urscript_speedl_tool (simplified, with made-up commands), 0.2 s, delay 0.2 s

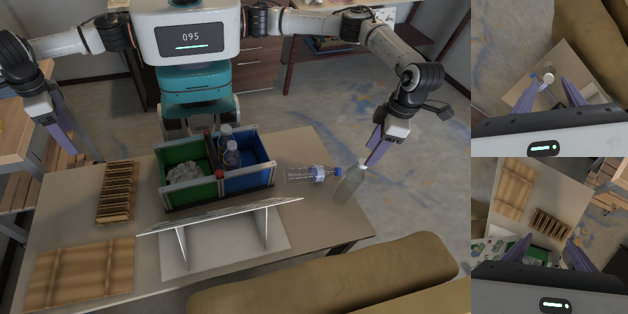R -453 534 482, 0 100 0, -48 0 88, 90. L 398 585 475, 0 100 0, -34 0 -94, 63. Base. Camera 1616, 1 79 62, 100 -1 0

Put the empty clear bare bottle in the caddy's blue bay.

right: speedl(in_tool([0.000, 0.000, 0.000, 0.00, 0.00, 0.00]), a=5)
right: rq_move(77)
left: speedl(in_tool([-0.014, -0.009, 0.072, 0.00, 0.00, 0.00]), a=5)
left: rq_move(129)
set_base([0.000, 0.000, 0.00])
